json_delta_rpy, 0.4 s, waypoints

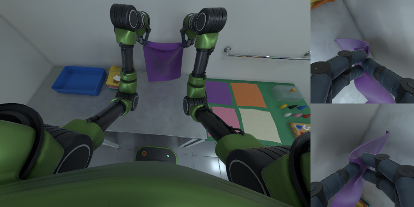R 689 -106 417, 45 1 -89, -75 -53 -38, 0, tips 0 -12 146, 12 6 147, -12 6 146. L 688 116 417, 45 1 -89, 75 -54 38, 0, tips 0 9 145, 12 -3 147, -12 -4 147. Base. Head 5 62. Camera 100 6 784, 46 4 -88, 9 -100 0

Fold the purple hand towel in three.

{"right": {"position": {"x": 18.2, "y": 0.4, "z": 10.5}, "rotation": {"roll": 0.1, "pitch": -0.4, "yaw": 0.0}, "thumb": {"thumb_x": 0.0, "thumb_y": 18.2, "thumb_z": -8.6}, "index": {"index_x": 0.0, "index_y": -13.0, "index_z": -6.0}, "middle": {"middle_x": 0.0, "middle_y": -11.5, "middle_z": -4.9}}, "left": {"position": {"x": 17.2, "y": 0.9, "z": 9.9}, "rotation": {"roll": -0.1, "pitch": -0.8, "yaw": 0.2}, "thumb": {"thumb_x": 0.0, "thumb_y": -16.8, "thumb_z": -8.3}, "index": {"index_x": 0.0, "index_y": 12.2, "index_z": -6.5}, "middle": {"middle_x": 0.0, "middle_y": 12.5, "middle_z": -5.9}}, "base": {"forward": 0.0, "left": -0.2, "turn_left": 0.0}}
